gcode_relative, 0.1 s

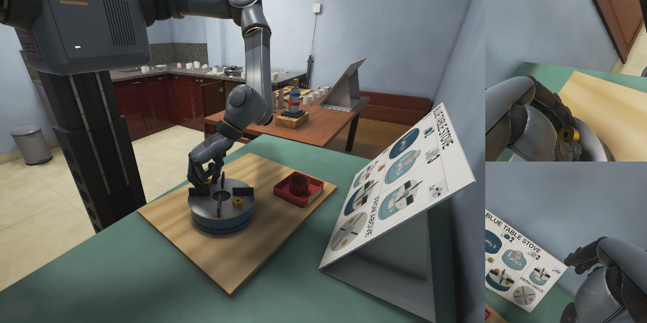R 599 68 557, 0 0 -100, 100 0 0, 96, tips 17 -13 122, 29 106 123, 6 107 125, -18 107 121. L 447 -2 83, 0 0 -100, 54 84 0, 18, tips 17 -29 123, 25 -65 126, 6 -62 125, -13 -41 57. Camera 823 -385 424, -50 73 -47, 83 56 -1

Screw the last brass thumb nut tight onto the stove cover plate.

T1 G91 G1 X0.0 Y-0.2 Z0.0
T2 G91 G1 X0.5 Y-0.7 Z0.2 A0.0 B0.0 C0.0 S20.4
T2 M100 (thumb) -0.3 1.7 0.3
